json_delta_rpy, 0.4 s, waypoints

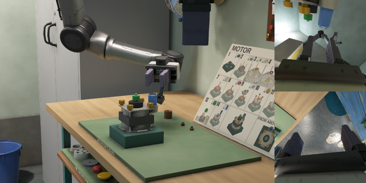R 419 -300 361, 0 0 -100, 0 -100 0, 94. L 323 244 184, -25 -96 -13, 97 -25 0, 33. Base. Camera 400 -1014 418, -10 97 -21, 99 10 0

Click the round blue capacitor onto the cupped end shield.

{"right": {"position": {"x": 0.1, "y": 0.2, "z": -0.1}}, "left": {"position": {"x": 10.3, "y": 42.2, "z": 49.6}, "rotation": {"roll": -0.2, "pitch": 0.1, "yaw": 0.0}}}
